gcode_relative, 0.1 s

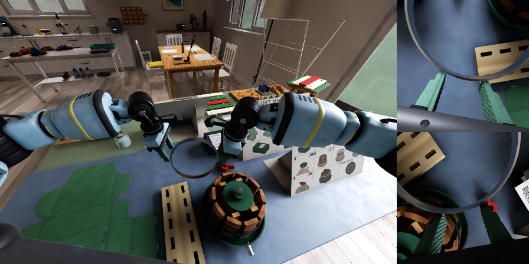R 496 -35 184, 1 22 -97, 100 1 1, 51. L 493 162 184, 1 -23 -97, -100 -1 -1, 50. Base. Camera 184 10 587, 73 9 -67, 12 -99 0

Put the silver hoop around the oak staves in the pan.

T1 G91 G1 X-13.0 Y-16.3 Z9.1 A0.0 B0.0 C0.0 S50.8
T2 G91 G1 X-12.9 Y-16.3 Z10.1 A0.0 B0.0 C0.0 S50.2
